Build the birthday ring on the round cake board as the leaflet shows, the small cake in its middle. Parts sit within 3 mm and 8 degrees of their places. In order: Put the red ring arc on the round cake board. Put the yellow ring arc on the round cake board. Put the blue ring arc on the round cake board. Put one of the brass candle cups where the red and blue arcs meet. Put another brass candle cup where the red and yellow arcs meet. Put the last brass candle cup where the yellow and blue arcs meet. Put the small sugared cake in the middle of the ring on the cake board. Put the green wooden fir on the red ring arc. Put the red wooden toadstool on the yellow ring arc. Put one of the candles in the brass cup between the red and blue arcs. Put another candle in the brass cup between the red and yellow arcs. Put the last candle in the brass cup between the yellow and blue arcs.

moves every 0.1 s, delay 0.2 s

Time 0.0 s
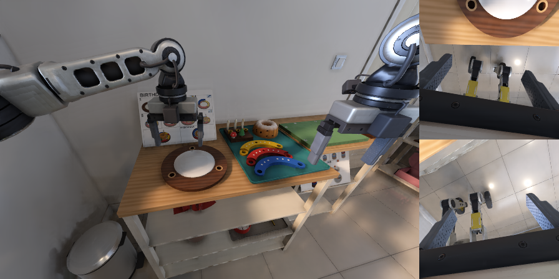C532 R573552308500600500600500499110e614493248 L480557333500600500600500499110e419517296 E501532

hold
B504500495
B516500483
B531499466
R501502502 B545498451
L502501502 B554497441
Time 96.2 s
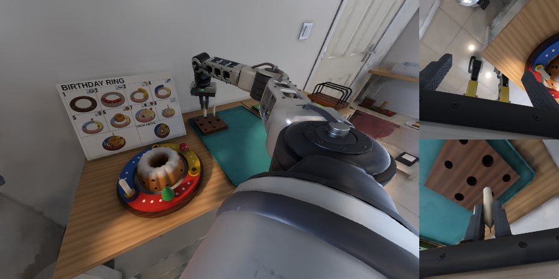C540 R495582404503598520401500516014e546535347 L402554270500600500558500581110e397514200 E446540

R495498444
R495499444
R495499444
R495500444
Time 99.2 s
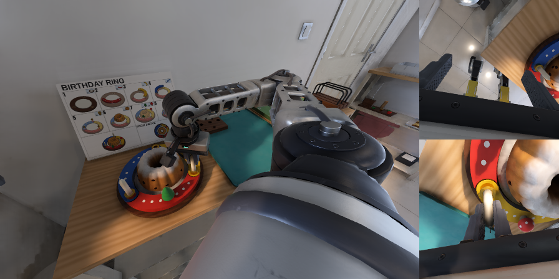C540 R488590325503598519401500516014e551537346 L402554270500600500558500581110e397514200 E446540

hold
R500501500500500500515
R500501500500500500514
hold
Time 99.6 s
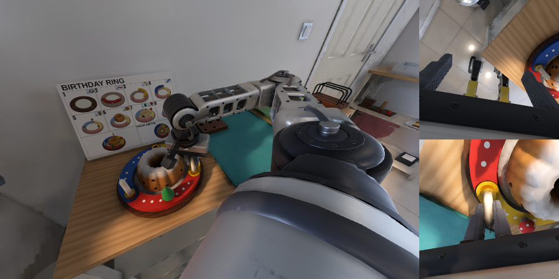C540 R488591325503598519401500516020e551537346 L402554270500600500558500581110e397514200 E446540

hold
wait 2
R500487500
R500473502
R502464509
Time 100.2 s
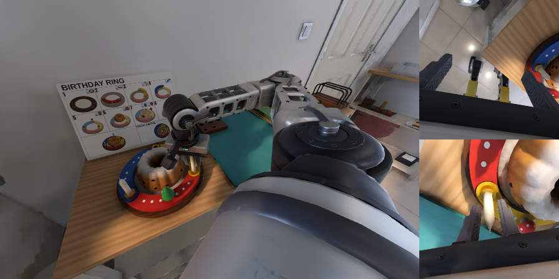C540 R488589325503598519401500516028e551537346 L402554270500600500558500581110e397514200 E446540

R504464520501500499500
R507475535
R509488548501500500500
R511496554502500500500
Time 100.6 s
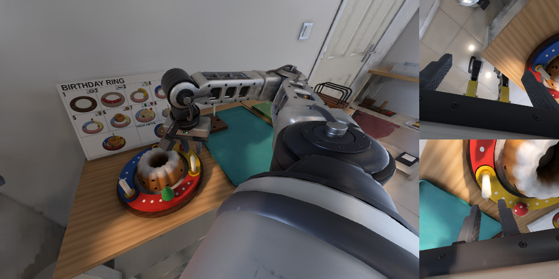C540 R489576331503598520401500516028e555533345 L402554270500600500558500581110e397514200 E446540

R511499554
R511502554502500500500
R511503555503500500500
R511503555
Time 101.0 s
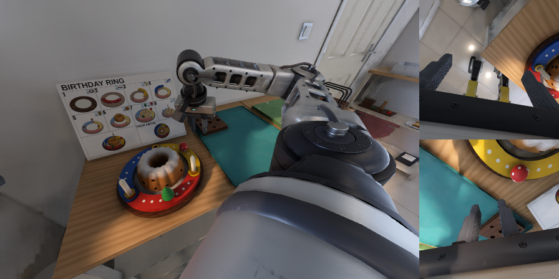C540 R493574354504598522401500516028e563533341 L402554270500600500558500581110e397514200 E446540

R510503555502500499500
R510503554502500499500
R510503554503500500500
R510503554
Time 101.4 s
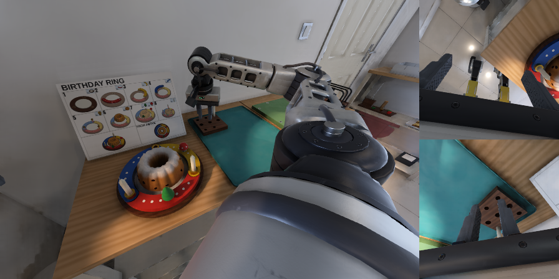C540 R498575377504597524401501516028e563533342 L402554270500600500558500581110e397514200 E446540

R510504554503500500500e486499507
R509504553e483498508
R509505552
R508506550503500500500
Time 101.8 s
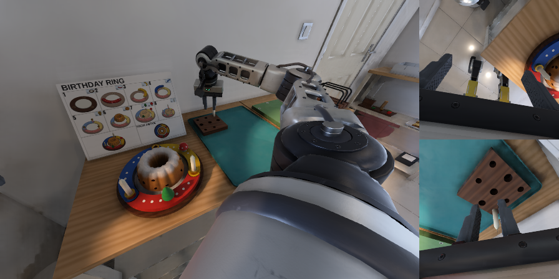C540 R503577400504596526401500516028e557534344 L402554270500600500558500581110e397514200 E446540

R508508546
R506510535502500499500
R503510523
R501507512
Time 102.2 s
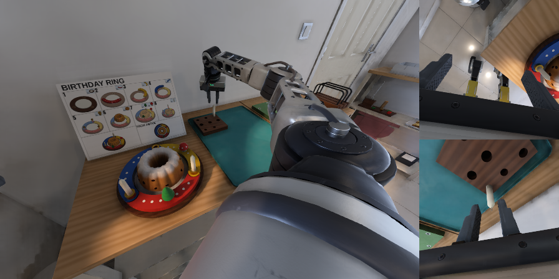C540 R507580420504596528401500516028e545534347 L402554270500600500558500581110e397514200 E446540

hold
hold
R499500500501500500500
hold
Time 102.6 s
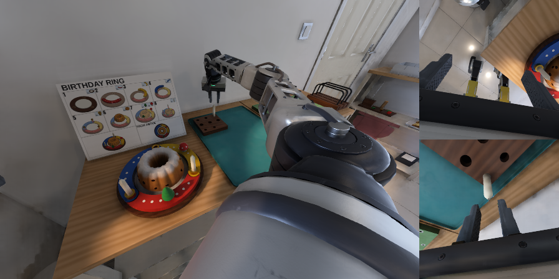C540 R508582425505596529401500516028e542535348 L402554270500600500558500581110e397514200 E446540

hold
R499509500
R499519500
R499525500
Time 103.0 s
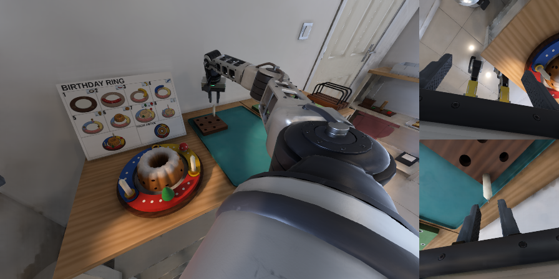C540 R508582425505595529401500516028e543535347 L402554270500600500558500581110e397514200 E446540

R500526500
R500521500
R500514500
R500507500
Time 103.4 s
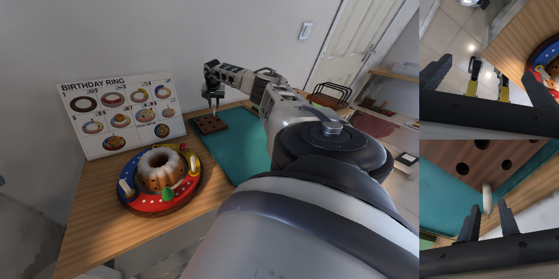C540 R507593425505595529401500516028e542539347 L402554270500600500558500581110e397514200 E446540

hold
hold
R500500500500500500482
hold
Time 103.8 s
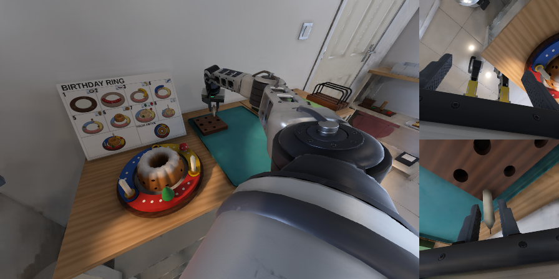C540 R507596425505595529401500516028e542539347 L402554270500600500558500581110e397514200 E446540

hold
R500500500500500500494
hold
hold
R500500500500500500504
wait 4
R500487500
R498474498
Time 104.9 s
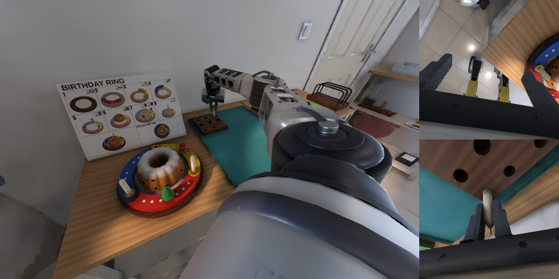C540 R507596425505595529401500516014e542539347 L402554270500600500558500581110e397514200 E446540

R489470487
R477474474
R470482465
R466490461
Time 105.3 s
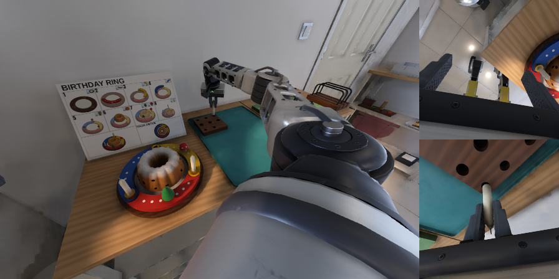C540 R504586421505595530401500516014e545536347 L402554270500600500558500581110e397514200 E446540

R464495459
R464498458
R464499458
R463499458e487499502
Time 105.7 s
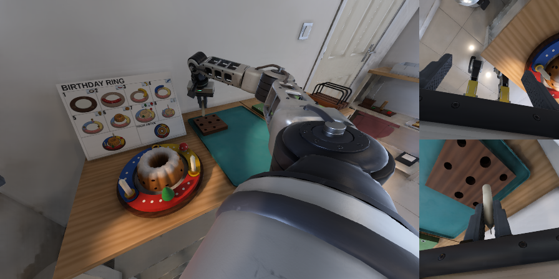C540 R488581402505595530401500516014e546536347 L402554270500600500558500581110e397514200 E446540

R463500458e481498503
R463499458
R464500458
R464499459
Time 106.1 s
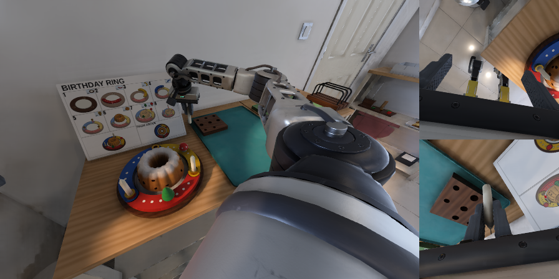C540 R474581386505595530401500516014e538536348 L402554270500600500558500581110e397514200 E446540

R465500460
R466501461
R468502462
R470504465
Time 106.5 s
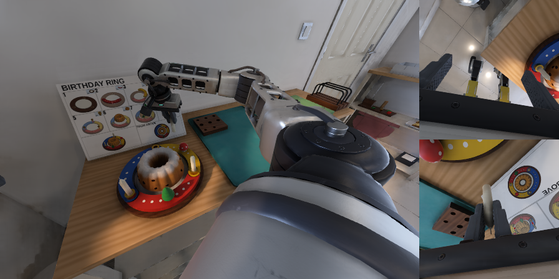C540 R457581367505595530401500516014e526537348 L402554270500600500558500581110e397514200 E446540

R476507473
R484509482
R492507491
hold
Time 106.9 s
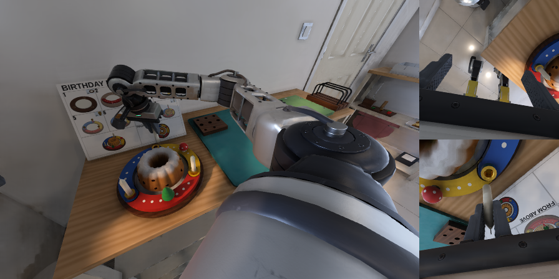C540 R447583356505595529401500516014e515539346 L402554270500600500558500581110e397514200 E446540

R500500500
hold
hold
R500502500
R500504500
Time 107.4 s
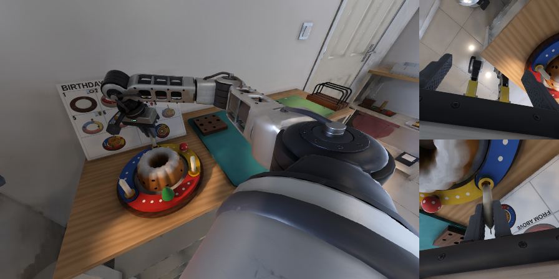C540 R446584354505595529401500516014e515539346 L402554270500600500558500581110e397514200 E446540

R501505501
R500505501
R500506500
R500506499
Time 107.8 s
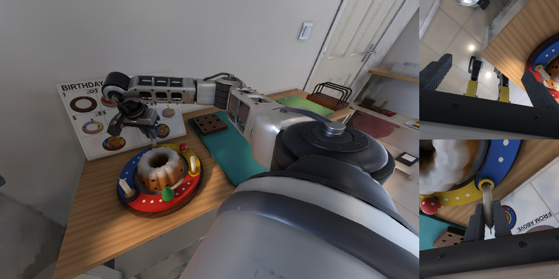C540 R446586354505595529401500516014e515540346 L402554270500600500558500581110e397514200 E446540

R500505500
R500505500
R500505500
R500505500
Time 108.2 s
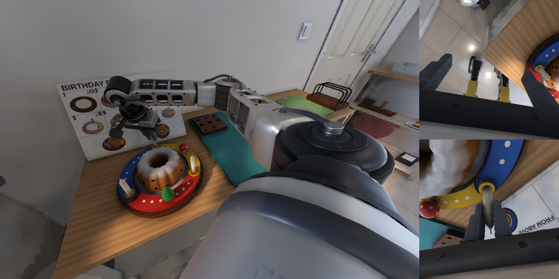C540 R446588354505595529401500516014e515541346 L402554270500600500558500581110e397514200 E446540

R500505500
R500505500
R500503500
R500501500500500500515
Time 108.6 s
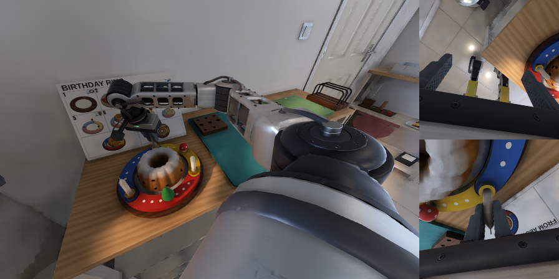C540 R446590354505595529401500516014e515542346 L402554270500600500558500581110e397514200 E446540

R500500500500500500514
hold
hold
hold
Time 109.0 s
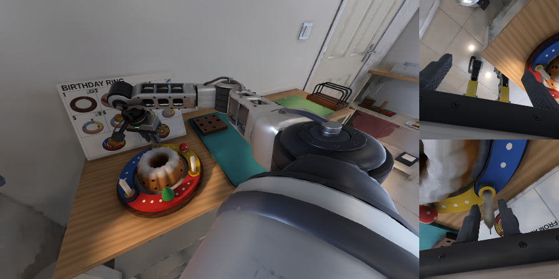C540 R446591354505595529401500516028e515542346 L402554270500600500558500581110e397514200 E446540

hold
R500490500e500492501
R500479500
R500469500
R502463500
R510464499
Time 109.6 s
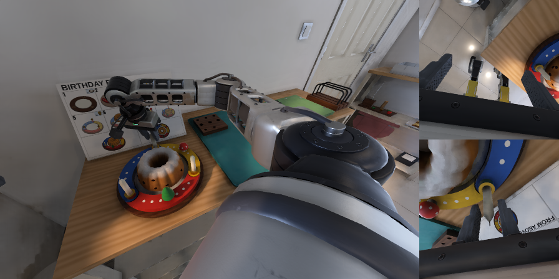C540 R446585354505595529401500516028e515538346 L402554270500600500558500581110e397514200 E446540

R520469499e518479504 Le500500501
R530479499e531478505
R535488499e536485504
R530495499e528494502
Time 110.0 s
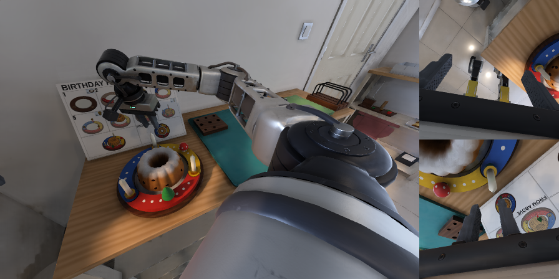C540 R454570354505595530401500516028e522530348 L402554270500600500558500581110e397514200 E446540

R521498499e521500501
R510499500e509498500
Re503499500
R500500500
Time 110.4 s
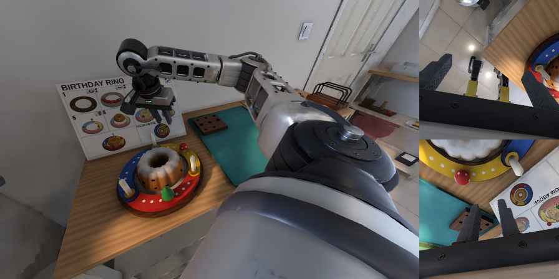C540 R463568353505595529401500516028e531528348 L402554270500600500558500581110e397514200 E446540

hold
hold
hold
hold
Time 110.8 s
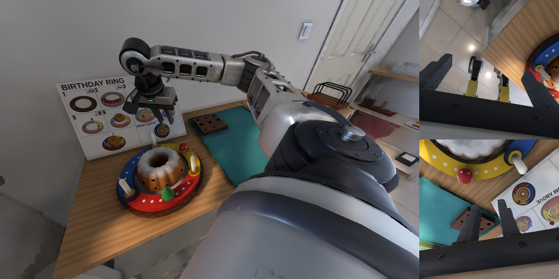C540 R464568353505595529401500516028e531528348 L402554270500600500558500581110e397514200 E446540

hold
hold
hold
hold
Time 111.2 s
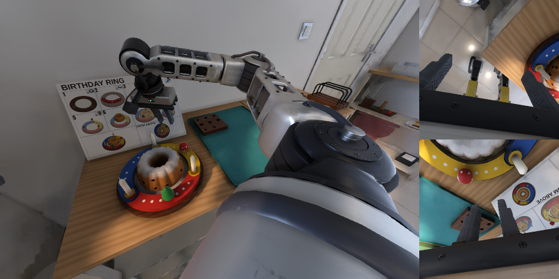C540 R464568353505595529401500516028e531528348 L402554270500600500558500581110e397514200 E446540

hold
hold
hold
hold
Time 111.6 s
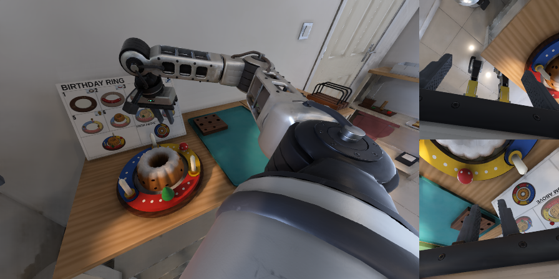C540 R464568353505595529401500516028e531528348 L402554270500600500558500581110e397514200 E446540

done
